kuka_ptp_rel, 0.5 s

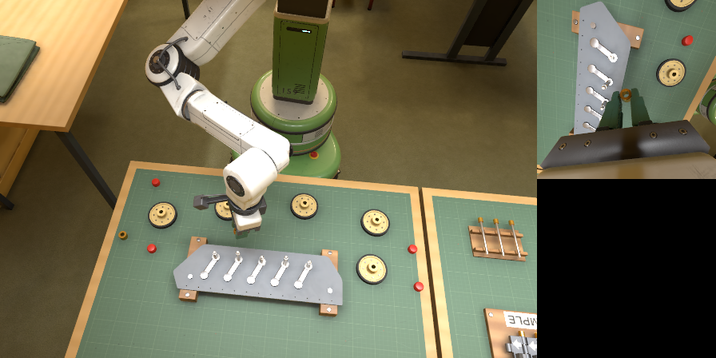R joints -129 -59 85 111 53 -101 -61, 822 -15 125, 6 -11 -99, -87 -49 0, 19. Torso joints 571. Base. Camera 1162 107 949, -50 -9 -86, -20 98 1

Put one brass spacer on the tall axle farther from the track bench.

PTP_REL {A1 0.24, A2 1.70, A3 -4.63, A4 2.35, A5 -14.62, A6 0.66, A7 -14.66}
GRIP(0.0)
